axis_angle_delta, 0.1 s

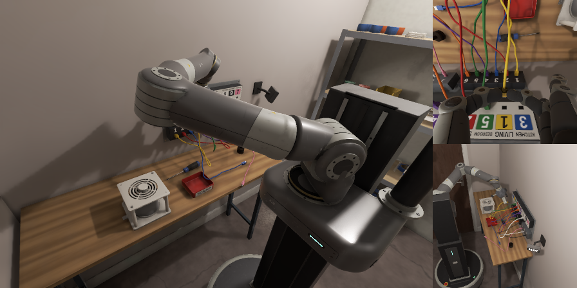R 66 -612 1135, -2 -40 -92, 100 -7 0, 7, tips 0 -17 158, 30 102 174, 0 13 161, -30 90 178. Base. Camera 516 160 1562, -52 -66 -55, -81 58 7

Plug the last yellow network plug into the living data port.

position: -0.4 -1.7 -0.9; rotation: -0.14 0.49 -0.86 0.6; gripper: 0.0; thumb: 0.0 1.1 -0.7; index: 0.0 0.5 -0.3; middle: 0.0 -1.5 -0.8; ring: 0.0 0.1 -0.1
base: 0.0 0.0 0.0
